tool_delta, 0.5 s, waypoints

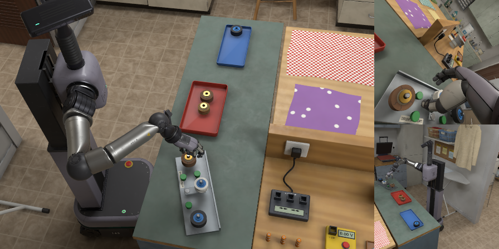R -77 1350 877, 0 100 0, 97 0 -25, 46, tips 13 11 104, 20 69 105, 6 69 106, -9 34 55. Base. Camera 2381, -5 80 60, 100 7 0

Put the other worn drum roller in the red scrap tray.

R520480525500500504523t500488500i500511500m500511500r500500499 B500500500
